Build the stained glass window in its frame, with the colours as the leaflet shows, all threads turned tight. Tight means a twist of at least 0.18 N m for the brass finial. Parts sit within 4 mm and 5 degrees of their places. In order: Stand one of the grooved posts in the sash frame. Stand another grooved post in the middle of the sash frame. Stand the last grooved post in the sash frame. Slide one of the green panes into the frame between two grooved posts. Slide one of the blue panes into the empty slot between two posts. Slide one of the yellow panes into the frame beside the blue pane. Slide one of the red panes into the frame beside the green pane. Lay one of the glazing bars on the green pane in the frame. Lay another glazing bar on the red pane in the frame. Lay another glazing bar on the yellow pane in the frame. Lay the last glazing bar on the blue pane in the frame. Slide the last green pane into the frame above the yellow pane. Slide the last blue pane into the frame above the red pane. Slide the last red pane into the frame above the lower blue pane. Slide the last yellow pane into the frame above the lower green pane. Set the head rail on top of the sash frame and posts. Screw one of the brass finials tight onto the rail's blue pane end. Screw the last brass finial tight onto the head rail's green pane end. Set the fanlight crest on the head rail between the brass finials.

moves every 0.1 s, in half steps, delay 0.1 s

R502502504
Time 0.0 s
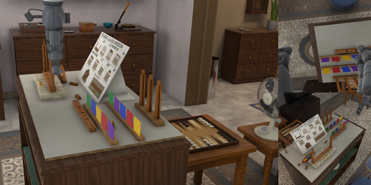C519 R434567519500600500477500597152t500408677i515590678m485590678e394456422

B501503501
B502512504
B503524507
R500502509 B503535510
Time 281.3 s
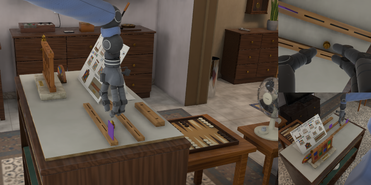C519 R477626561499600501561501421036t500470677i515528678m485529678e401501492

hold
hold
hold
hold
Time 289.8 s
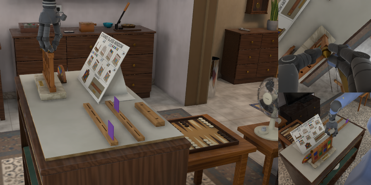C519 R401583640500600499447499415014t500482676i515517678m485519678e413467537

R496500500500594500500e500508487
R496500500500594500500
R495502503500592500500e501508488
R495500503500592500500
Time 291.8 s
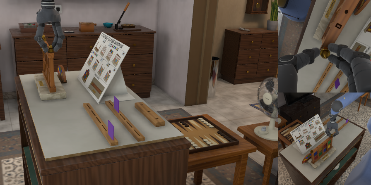C519 R400583639499600500574500567019t500477677i515517677m485520678e413469535

R500500500499438498500e491486495
R502500499500416500500m500501500
R500500500500406500500e494494492
R498502501500406500500t500501500i500501500
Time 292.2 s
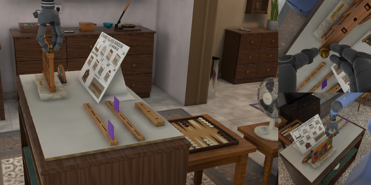C519 R400583639500600500542500591027t500474677i515523678m485524678e411464536

R496500502500406500500e494492496
R498500501500406500500
R499500503500406500500e494492496
R499502503500406500500
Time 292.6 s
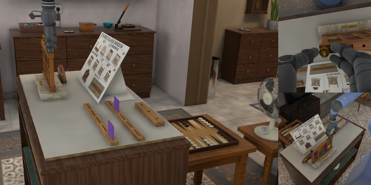C519 R400583639499600500472500596026t500475677i515524678m485524678e410462536

R499500503499406498500e495492498
R499500503499408498500
R497500504500408500500e494492496
R497500504500406500500
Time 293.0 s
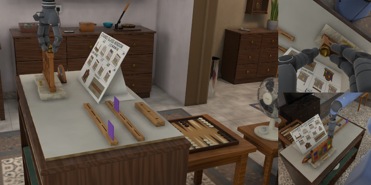C519 R401583639500600500416500554026t500475677i515524678m485524678e409461537

R497500504500408500500e496492495
R497502504500410500500e501504493
R496502502500408500500
R498502501500408500500
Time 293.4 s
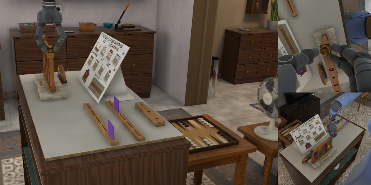C519 R401583640499600500401499487026t500475677i515524678m485524678e409460538

R497500504502408499500
R495500504502406499500e495494498
R495500503499406498500
R495500503499406498500
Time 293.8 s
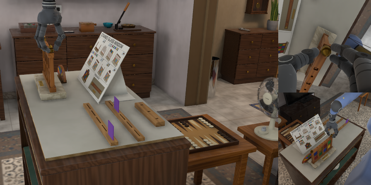C519 R401583640499600500433500426026t500475677i515524678m485524678e409460538

R496500502500406500500e495494494
R496500500500406500500
R496500500500406500500e493492495
R494502501500406500500
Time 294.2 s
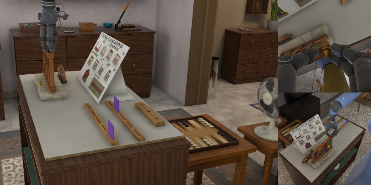C519 R400583640500600500498500400026t500475677i515524678m485524678e408458538

R495500503500406500500e493492495
R496500502500406500500
R497500499500408500500e492492493
R496502500500408500500
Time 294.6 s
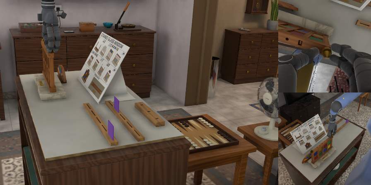C519 R400583640500600500565500424026t500475677i515524678m485524678e407456539

R496502500500406500500e494492492
R496502500500406500500t500504500i500497500m500497500
R497500499500420500500t500506500i500495500m500495500
R497500499500438500500t500506500i500495500m500495500e494494492
